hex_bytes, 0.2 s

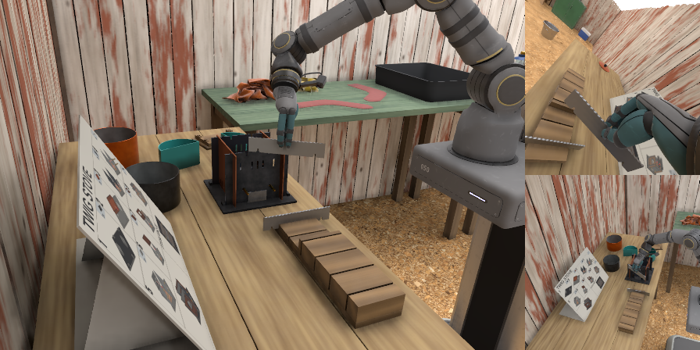R 57 300 843, -2 98 -18, -13 -18 -98, 0, tips 13 34 103, 18 43 105, 3 43 105. Base. Camera 497, 1 41 91, 100 -3 0

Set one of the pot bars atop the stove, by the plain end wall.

72473B7BF7EB7989BDFFF800800800800800800800800800800800800
